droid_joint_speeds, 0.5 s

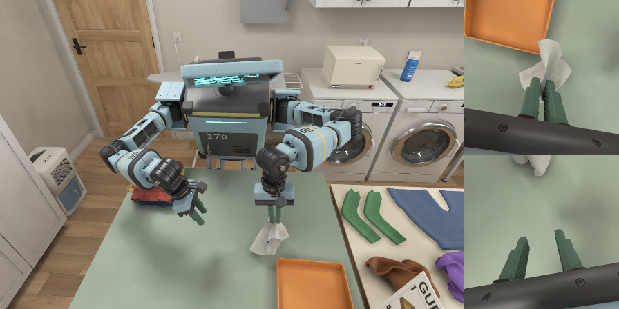R joints 107 28 -69 92 94 -85 -28, 537 -55 168, 1 43 -90, 100 -1 0, 37. L joints 138 32 -103 92 97 -88 55, 564 182 205, 16 11 -98, -4 -99 -12, 8. Torso joints 414. Base. Camera 1082 93 869, -78 -6 -62, -7 100 -1

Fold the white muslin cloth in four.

[0.00, 0.00, 0.00, 0.00, 0.00, 0.00, 0.00, 0.66, 0.07, 0.05, 0.01, 0.21, 0.08, 0.05, 0.15, 0.96, -0.001, 0.000, 0.000, 0.000]
